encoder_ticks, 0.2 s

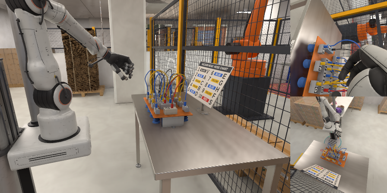R joints -54 -14 131 128 -45 -134, 459 285 1166, 50 -41 -77, 64 77 1, 16, tips 24 40 155, 24 93 157, 9 61 105, -14 57 94, -30 56 84. Torso joints 588. Base. Camera 199 -790 1368, 31 91 -28, 95 -32 -1
1431,1894,3534,3507,1539,522,16,24,40,155,24,93,157,9,61,105,-14,57,94,-30,56,84,588,0,0,2048

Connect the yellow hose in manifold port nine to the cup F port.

done
